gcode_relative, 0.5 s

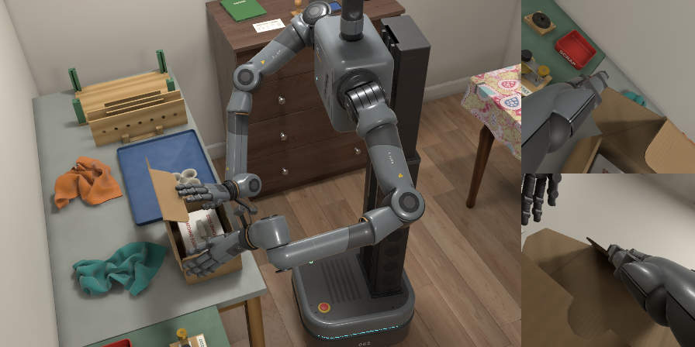R 579 211 148, 87 37 -33, 23 29 93, 28, tips 58 103 74, 33 143 96, 6 152 102, -22 143 99. L 537 403 263, 41 -86 -30, -69 -51 52, 28, tips 58 -103 74, 33 -143 96, 6 -153 102, -22 -144 97. Base. Camera 496 1480 1456, -8 -73 -68, -98 16 -6

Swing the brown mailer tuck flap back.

T1 G91 G1 X-5.4 Y-0.6 Z6.4 A0.0 B0.0 C0.0 S28.2
T1 M100 (ring) -0.1 1.9 -2.2
T2 G91 G1 X0.0 Y0.0 Z0.0 A0.0 B0.0 C0.0 S27.9
